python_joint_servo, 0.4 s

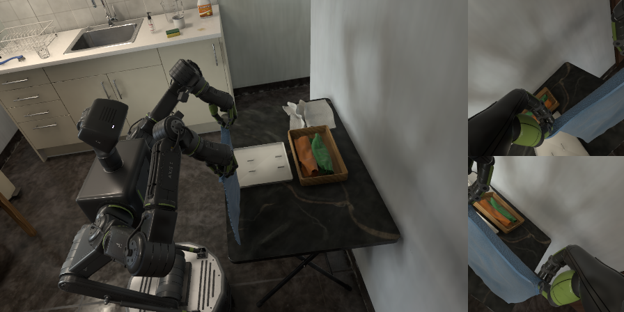R joints 125 37 -72 107 96 -101 62, 396 -108 364, 0 0 -100, 98 17 0, 2, tips 16 39 123, 23 56 125, 6 56 125, -10 43 56, -22 42 51. L joints 127 36 -73 104 96 -103 64, 399 111 376, 0 0 -100, -99 11 0, 0, tips 16 -45 122, 24 -52 124, 7 -54 125, -10 -43 56, -22 -42 51. Torso joints 252. Base. Camera 529 -786 1029, -10 74 -66, 99 0 -15
right.servo_j([2.178, 0.654, -1.249, 1.864, 1.672, -1.766, 1.087])
right.gripper.move(0.002)
right.move_thumb(0.016, 0.039, 0.123)
right.move_index(0.023, 0.056, 0.125)
right.move_middle(0.006, 0.056, 0.125)
right.move_ring(-0.010, 0.043, 0.056)
right.move_little(-0.022, 0.042, 0.051)
left.servo_j([2.214, 0.629, -1.269, 1.816, 1.673, -1.804, 1.117])
left.gripper.move(0.000)
left.move_thumb(0.016, -0.045, 0.122)
left.move_index(0.024, -0.052, 0.124)
left.move_middle(0.007, -0.054, 0.125)
left.move_ring(-0.010, -0.043, 0.056)
left.move_little(-0.022, -0.042, 0.051)
torso.move(0.252)
base.move(0.000, 0.000, 0.000)

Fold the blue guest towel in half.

right.servo_j([2.130, 0.675, -1.263, 1.924, 1.635, -1.731, 1.113])
right.gripper.move(0.000)
right.move_thumb(0.017, 0.050, 0.119)
right.move_index(0.022, 0.050, 0.122)
right.move_middle(0.006, 0.051, 0.122)
right.move_ring(-0.010, 0.044, 0.056)
right.move_little(-0.021, 0.042, 0.051)
left.servo_j([2.181, 0.646, -1.280, 1.853, 1.647, -1.779, 1.127])
left.move_thumb(0.016, -0.052, 0.119)
left.move_index(0.022, -0.048, 0.122)
left.move_middle(0.006, -0.049, 0.122)
left.move_little(-0.021, -0.041, 0.051)
